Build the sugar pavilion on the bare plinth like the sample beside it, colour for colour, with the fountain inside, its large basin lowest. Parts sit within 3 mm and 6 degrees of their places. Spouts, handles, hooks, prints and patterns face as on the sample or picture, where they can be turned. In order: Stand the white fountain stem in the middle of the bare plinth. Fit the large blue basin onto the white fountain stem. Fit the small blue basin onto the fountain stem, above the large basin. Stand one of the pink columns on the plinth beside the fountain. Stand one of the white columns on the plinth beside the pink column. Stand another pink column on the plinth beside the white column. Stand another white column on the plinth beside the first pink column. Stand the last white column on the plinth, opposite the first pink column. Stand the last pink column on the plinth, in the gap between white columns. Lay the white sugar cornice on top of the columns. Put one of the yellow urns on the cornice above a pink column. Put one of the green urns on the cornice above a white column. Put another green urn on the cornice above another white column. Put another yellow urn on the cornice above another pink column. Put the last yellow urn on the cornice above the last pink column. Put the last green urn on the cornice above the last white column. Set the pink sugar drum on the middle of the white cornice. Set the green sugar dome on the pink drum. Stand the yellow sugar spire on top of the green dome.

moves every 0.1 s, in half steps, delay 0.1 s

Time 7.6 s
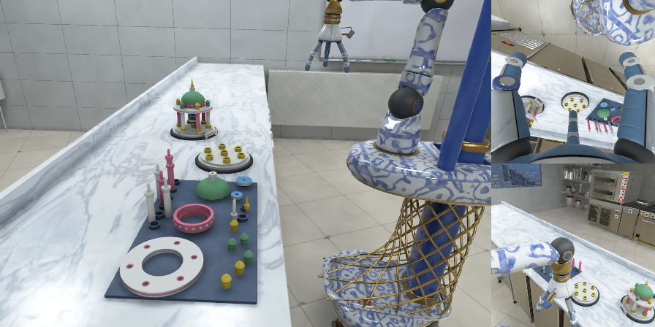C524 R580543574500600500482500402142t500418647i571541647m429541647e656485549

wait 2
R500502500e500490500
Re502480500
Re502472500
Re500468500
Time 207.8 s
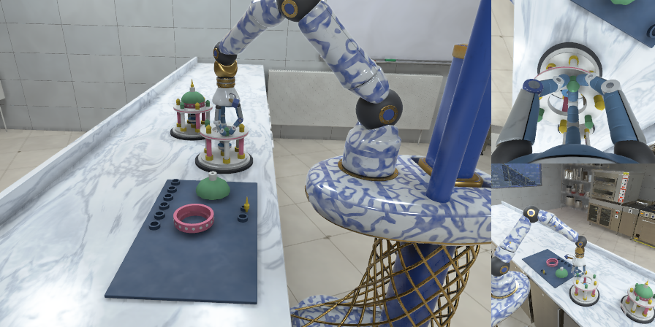C524 R488591519502600500401502516013t500485646i512507646m487507646e531491461

R500502500
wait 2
Rt500503499i497498499m503497499
Rt500501500i499499500m501499500
Rt500499500i501500500m500501500
Rt500499500i501501500m499501500
Rt500498500i502501500m498501500
Rt500497500i502501500m497501500
Rt500494500i505503500m495503500
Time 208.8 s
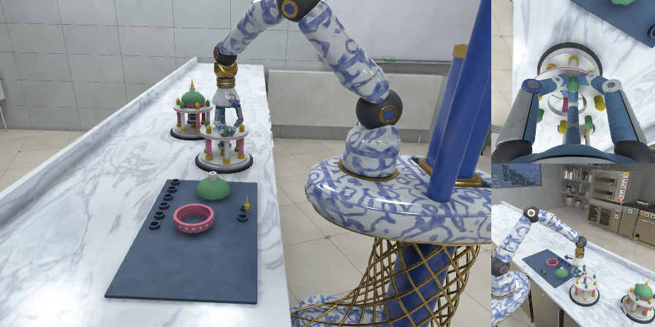C524 R488591519502600500401502516018t500483646i515508646m485508646e531491461

Rt500489500i510506500m490506500
Rt500485500i514508500m487508500
Rt500483500i516509500m484509500
Rt500482500i516510500m484509500
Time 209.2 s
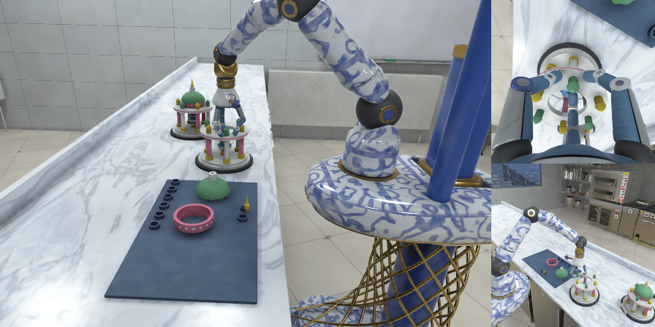C524 R488591519502600500401502516049t500467647i528516646m472516646e531491461

Rt500482500i516510500m484510500
Rt500483500i516510500m484510500
Rt500483500i516509500m484510500
Rt500485500i514508500m486508500
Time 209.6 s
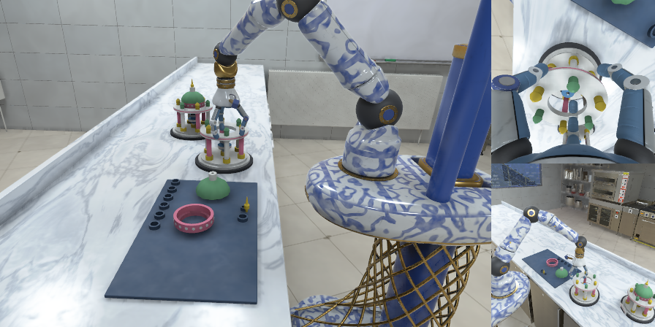C524 R488591519502600500401502516095t500444647i547528647m452528647e531491461

hold
hold
Ri502501500
hold
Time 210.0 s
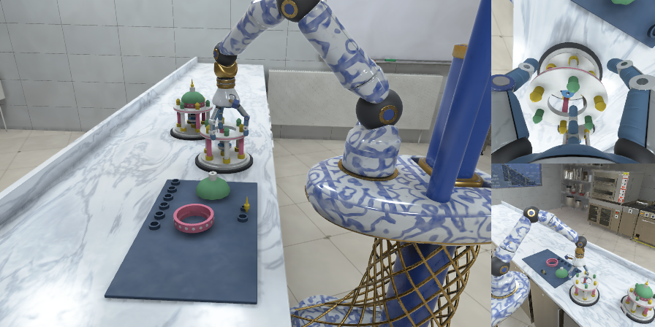C524 R488591519502600500401502516114t500435647i556533647m444533647e531491461

hold
R502496500
R502486500
R499472496
R495452479e519484478
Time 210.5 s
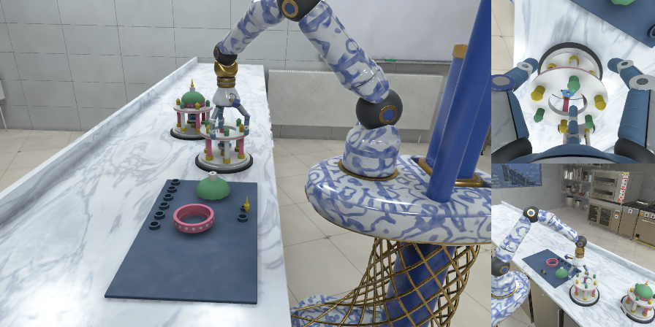C524 R488589519502600500401502516115t500435647i557533647m444533647e532490460

R492442456
R486468427500498500500
R482506407
R478528394
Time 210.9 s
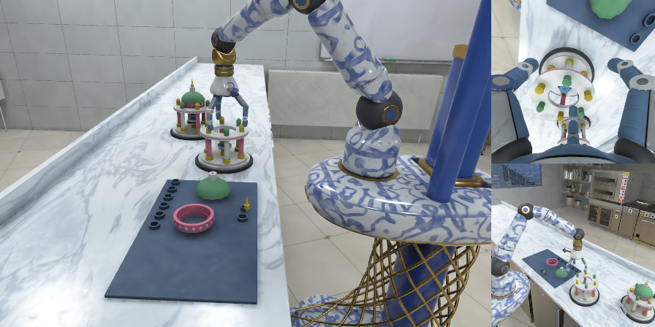C524 R486581508501600500401501515115t500435647i557533647m444533647e538486452

R479532390e507502446
R480532392500498500500e505506446
R480534392e505508450
R478534394e505510452
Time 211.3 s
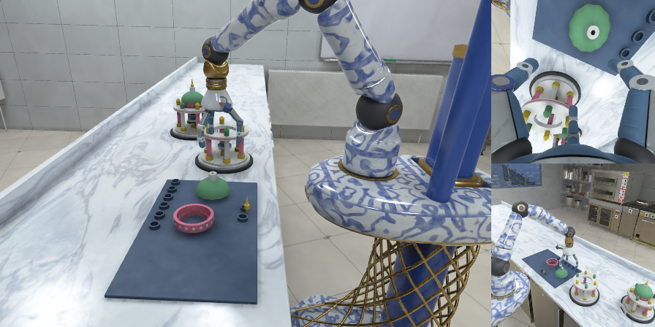C524 R481588485502600501401501514115t500435647i557533647m444533647e539487441

R478532394e502514454
R478534392498498502500e501516452
R478534392
R480532394
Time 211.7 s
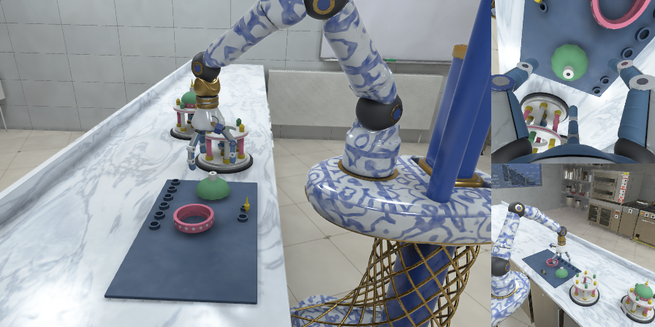C524 R476595462501600500401501514115t500435647i557533647m444533647e539491430

R478532394
R480534398500498502500
R481534405
R485538429e493532463
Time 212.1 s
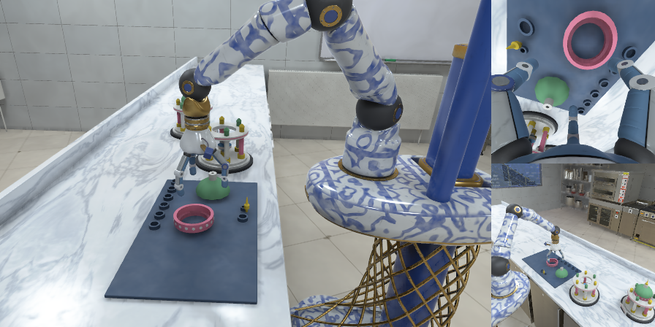C524 R472603440501600501401501513115t500435647i557533647m444533647e538497421

R492542455
R497536479
R499524494
hold
